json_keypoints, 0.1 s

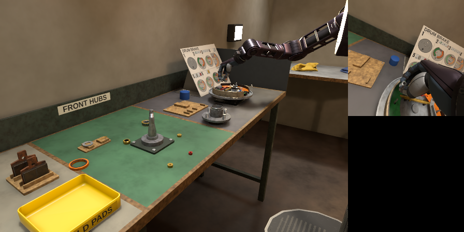R 589 -25 138, 14 23 -96, 96 -27 8, 6, tips 12 30 104, 20 49 105, 5 48 105, -9 36 47, -18 35 43. Base. Camera 50 1124 412, 55 -75 -36, -80 -59 0
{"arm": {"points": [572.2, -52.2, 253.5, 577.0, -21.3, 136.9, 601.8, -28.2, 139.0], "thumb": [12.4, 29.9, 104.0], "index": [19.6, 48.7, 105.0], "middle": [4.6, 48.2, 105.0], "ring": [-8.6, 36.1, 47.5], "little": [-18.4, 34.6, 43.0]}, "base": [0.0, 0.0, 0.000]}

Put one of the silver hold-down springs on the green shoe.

{"arm": {"points": [563.0, -44.9, 245.5, 560.1, -17.9, 128.1, 579.5, -22.6, 128.3], "thumb": [12.7, 37.9, 101.3], "index": [18.8, 44.2, 103.5], "middle": [4.6, 44.4, 103.3], "ring": [-9.0, 35.5, 48.1], "little": [-18.2, 34.6, 42.9]}, "base": [0.0, 0.1, 0.000]}
